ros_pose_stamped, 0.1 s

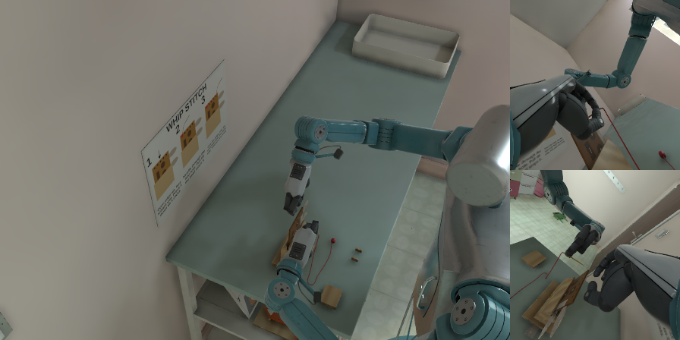R 505 -91 209, 2 14 -99, 16 98 14, 4, tips 17 33 106, 19 61 108, 6 43 74. L 442 -49 183, -13 -85 -52, 3 52 -85, 0, tips 18 -39 106, 20 -51 108, 6 -45 63. Base. Camera 351 828 1339, 19 -66 -72, -96 -27 0
right_pose: {position: {x: 0.5053, y: -0.0906, z: 0.2090}, orientation: {x: 0.079, y: 0.995, z: 0.068, w: 0.002}}
right_gripper: {position: 0.0044}
right_thumb: {thumb_x: 0.0175, thumb_y: 0.0327, thumb_z: 0.1063}
right_index: {index_x: 0.0185, index_y: 0.0608, index_z: 0.1079}
right_middle: {middle_x: 0.0063, middle_y: 0.0434, middle_z: 0.0739}
left_pose: {position: {x: 0.4417, y: -0.0493, z: 0.1832}, orientation: {x: -0.042, y: -0.870, z: 0.488, w: 0.048}}
left_gripper: {position: 0.0000}
left_thumb: {thumb_x: 0.0176, thumb_y: -0.0387, thumb_z: 0.1063}
left_index: {index_x: 0.0195, index_y: -0.0506, index_z: 0.1082}
left_middle: {middle_x: 0.0065, middle_y: -0.0446, middle_z: 0.0626}
base: {forward: 0.0000, left: 0.0000, turn_left: 0.000}

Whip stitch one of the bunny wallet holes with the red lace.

right_pose: {position: {x: 0.5212, y: -0.0681, z: 0.1966}, orientation: {x: 0.089, y: 0.994, z: 0.071, w: 0.007}}
right_gripper: {position: 0.0043}
right_thumb: {thumb_x: 0.0176, thumb_y: 0.0329, thumb_z: 0.1063}
right_index: {index_x: 0.0185, index_y: 0.0610, index_z: 0.1080}
right_middle: {middle_x: 0.0063, middle_y: 0.0434, middle_z: 0.0741}
left_pose: {position: {x: 0.4451, y: -0.0562, z: 0.1719}, orientation: {x: -0.042, y: -0.864, z: 0.498, w: 0.050}}
left_gripper: {position: 0.0003}
left_thumb: {thumb_x: 0.0180, thumb_y: -0.0447, thumb_z: 0.1029}
left_index: {index_x: 0.0203, index_y: -0.0456, index_z: 0.1055}
left_middle: {middle_x: 0.0065, middle_y: -0.0446, middle_z: 0.0625}
base: {forward: 0.0000, left: -0.0002, turn_left: 0.000}
